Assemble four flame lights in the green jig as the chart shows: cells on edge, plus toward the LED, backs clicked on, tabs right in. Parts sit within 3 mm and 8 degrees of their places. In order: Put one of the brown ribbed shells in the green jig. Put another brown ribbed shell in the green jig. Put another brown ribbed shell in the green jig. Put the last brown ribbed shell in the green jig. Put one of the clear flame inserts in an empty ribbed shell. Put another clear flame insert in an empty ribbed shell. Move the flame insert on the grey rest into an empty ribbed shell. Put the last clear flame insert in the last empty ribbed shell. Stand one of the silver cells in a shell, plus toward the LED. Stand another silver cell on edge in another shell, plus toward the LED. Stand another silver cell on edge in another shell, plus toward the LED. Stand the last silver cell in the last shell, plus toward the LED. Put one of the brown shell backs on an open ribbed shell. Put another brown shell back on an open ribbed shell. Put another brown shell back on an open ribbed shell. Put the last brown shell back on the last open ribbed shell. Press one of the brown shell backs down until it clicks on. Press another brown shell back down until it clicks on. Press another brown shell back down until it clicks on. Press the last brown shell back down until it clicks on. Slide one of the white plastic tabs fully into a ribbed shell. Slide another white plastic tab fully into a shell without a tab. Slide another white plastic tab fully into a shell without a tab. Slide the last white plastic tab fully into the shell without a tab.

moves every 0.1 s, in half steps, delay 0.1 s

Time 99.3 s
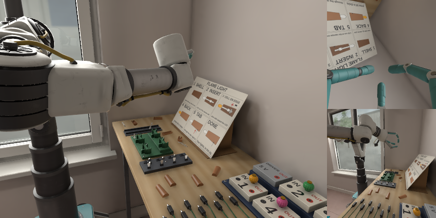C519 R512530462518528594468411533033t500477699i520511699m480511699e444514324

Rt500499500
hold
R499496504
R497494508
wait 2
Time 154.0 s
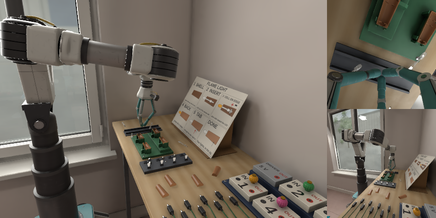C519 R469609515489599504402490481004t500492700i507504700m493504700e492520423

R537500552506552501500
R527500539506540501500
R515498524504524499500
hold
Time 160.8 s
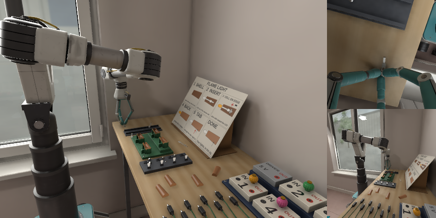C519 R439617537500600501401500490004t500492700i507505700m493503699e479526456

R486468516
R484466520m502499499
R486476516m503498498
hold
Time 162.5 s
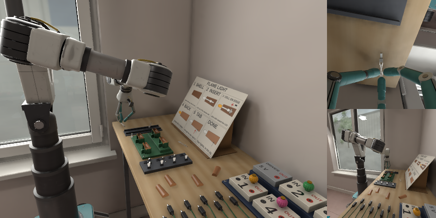C519 R438613536481593532402482495008t500490700i509506700m491505700e487534430

R496500502500500500500
R498502502
R498518502
R498534502
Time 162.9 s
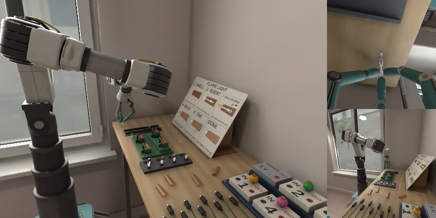C519 R438613537481593532402481495008t500490700i509506700m491505700e487534430

R498532500
R500518498
R504504485
R511500472
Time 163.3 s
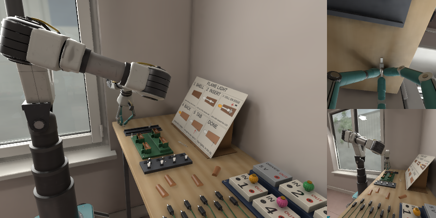C519 R438618537481593532402481495008t500490700i509506700m491505700e486537430

R512500466i500499500
R512500466t500499500
R512500470i501499500
R511500474
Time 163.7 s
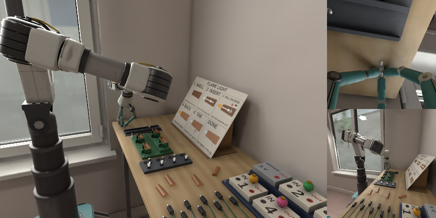C519 R440618531481593532402481495007t500491699i508505700m491505700e487537424

R506500483
R501496492500500500500
R496484502t500499501
R493472509
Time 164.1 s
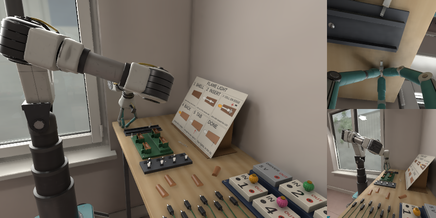C519 R442618528481593532402481495007t500490699i508505699m491505700e488536420

R488464518
R486466520i500501500
R488476516
R493488509t500501499
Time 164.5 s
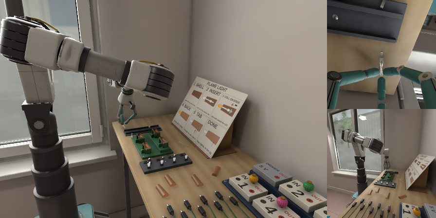C519 R440613530481593532402481495008t500489700i509505700m491505700e489534423

hold
R498498502
hold
R500496500t500497500i503501500m498501500
R515482492498500500500t500496500
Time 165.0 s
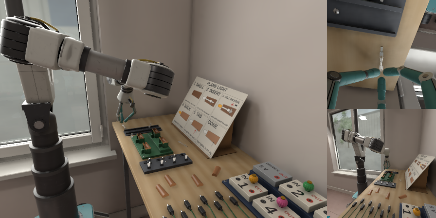C519 R440611531481593532402481495008t500490699i509505700m491505700e489533424

R534464479496500502500i502501500m498501500
R563446460495500505500
R590438444493500507500
R610446431491500507500
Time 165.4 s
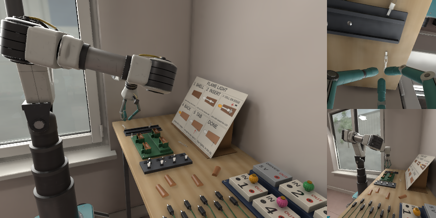C519 R447605526479593530402480496014t500486699i512506700m489507700e490529420

R621460424491500507500
R629478419489500509500e508458420
R633488418489500509500e503466429
R633496418489500509500e498478442
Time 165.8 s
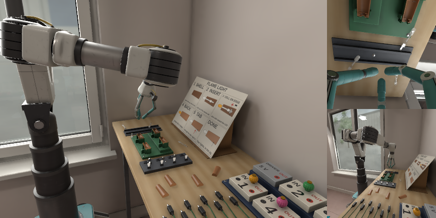C519 R469599513475593525403474497014t500486699i512506700m489507700e493520405

R631498420489500507500e498482454
R629510421489500507500e498490468
R625522421489500507500
R617540426489500507500
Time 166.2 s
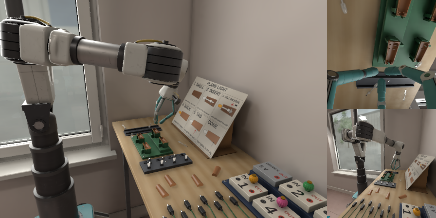C519 R492600498469593520405469499014t500486699i512506700m489507700e493516396

R606554434491500505500
R582558449492500503500
R558550464494500503500
R530530480
